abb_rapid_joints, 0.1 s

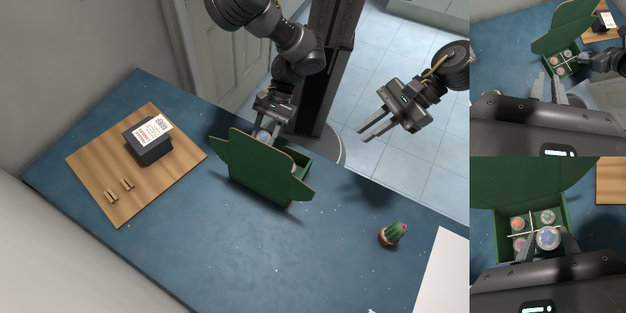R joints 90 -2 -136 112 -75 -43 50, 494 -146 129, 57 -18 -81, -30 -96 0, 47. L joints 102 37 -119 118 -26 -15 -75, 539 93 293, 36 -57 -74, -85 -53 0, 16. Torso joints 923. Base. Camera 978 -73 857, -48 -17 -86, -26 97 -4
T_ROB_R: MoveAbsJ [89.8,-2.2,-135.7,112.1,-74.7,-43.1,49.6], vmax, fine, tool0;
T_ROB_R: g_MoveTo 47.4;
T_ROB_L: MoveAbsJ [102.0,36.6,-118.9,118.1,-26.0,-14.9,-75.3], vmax, fine, tool0;
T_ROB_L: g_MoveTo 15.7;
Set_torso [922.9];
Set_base [0.0,0.0,0.0];

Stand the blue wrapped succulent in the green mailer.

T_ROB_R: MoveAbsJ [88.2,-1.9,-136.2,110.1,-73.5,-44.1,47.9], vmax, fine, tool0;
T_ROB_R: g_MoveTo 46.1;
T_ROB_L: MoveAbsJ [102.0,36.5,-118.8,118.0,-26.0,-14.9,-75.2], vmax, fine, tool0;
